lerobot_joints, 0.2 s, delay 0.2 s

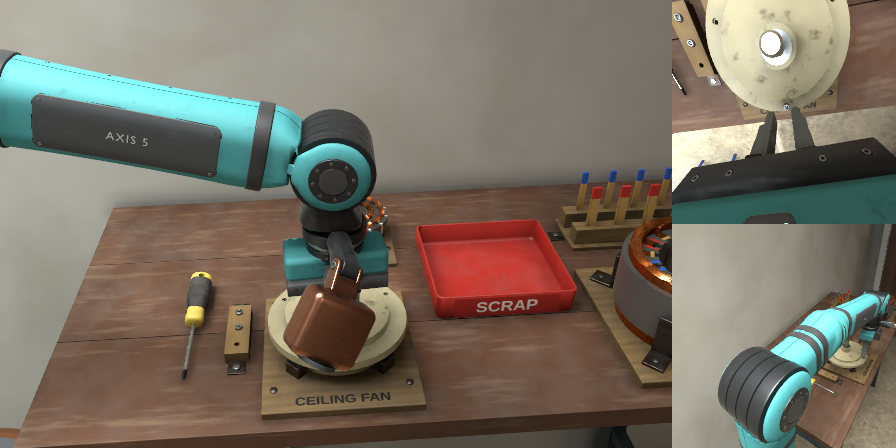R joints -18 2 101 0 77 83, 646 191 101, -1 0 -100, 90 43 -1, 21. Camera 841 -394 639, -26 80 -53, 95 30 -3
{"j1.pos": -18.0, "j2.pos": 2.4, "j3.pos": 101.1, "j4.pos": 0.2, "j5.pos": 76.6, "j6.pos": 82.8, "grip.pos": 19}

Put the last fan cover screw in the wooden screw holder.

{"j1.pos": -17.9, "j2.pos": 3.2, "j3.pos": 103.6, "j4.pos": -0.3, "j5.pos": 73.1, "j6.pos": 87.3, "grip.pos": 19}
